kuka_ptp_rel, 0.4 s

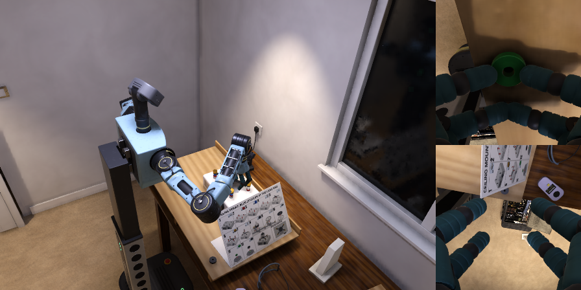R joints 110 90 -83 123 106 -113 114, 335 -370 570, 0 0 -100, 20 -98 0, 38, tips 19 -27 131, 19 28 131, -19 27 131, -19 -27 131. L joints 43 74 -119 104 -149 29 61, 187 379 75, 0 0 -100, 99 -15 0, 16, tips 19 16 107, 19 -16 107, -19 -5 107, -19 5 107. Torso joints 925. Base. Camera -323 -1265 1607, 42 68 -60, 86 -51 3

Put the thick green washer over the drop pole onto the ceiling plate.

R: PTP_REL {A1 0.02, A2 0.25, A3 0.02, A4 0.07, A5 -0.01, A6 -0.01, A7 -0.17}
R: GRIP(38.9)
L: PTP_REL {A1 4.70, A2 5.71, A3 1.75, A4 10.68, A5 4.39, A6 8.16, A7 -4.37}
L: GRIP(1.0)
